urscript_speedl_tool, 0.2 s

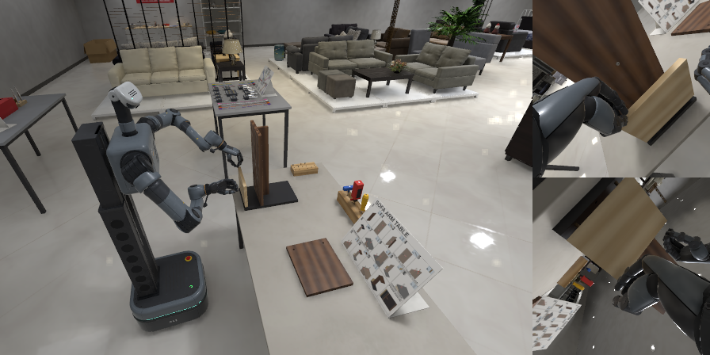R -191 904 1225, 89 -9 -45, 45 -2 89, 10, tips 17 34 123, 25 60 124, 6 60 125, -14 61 121. L -198 865 1432, 12 99 0, -99 12 0, 0, tips 17 -42 121, 24 -56 123, 6 -58 124, -14 -60 121. Base. Camera 1799, -1 56 83, 100 1 0

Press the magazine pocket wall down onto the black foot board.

speedl(in_tool([-0.024, 0.028, 0.002, 0.21, 0.66, 0.17]), a=5) # right
rq_move(229) # right
set_thumb([0.000, 0.000, 0.000]) # right
set_index([0.000, 0.000, 0.000]) # right
set_middle([0.000, 0.000, 0.000]) # right
set_ring([0.000, 0.000, 0.000]) # right
speedl(in_tool([-0.003, 0.000, 0.001, 0.00, 0.00, 0.00]), a=5) # left
rq_move(226) # left
set_thumb([-0.002, 0.026, 0.008]) # left
set_index([0.000, -0.016, 0.003]) # left
set_middle([0.000, -0.007, 0.001]) # left
set_ring([0.000, 0.000, 0.000]) # left
set_base([0.000, 0.000, 0.00])
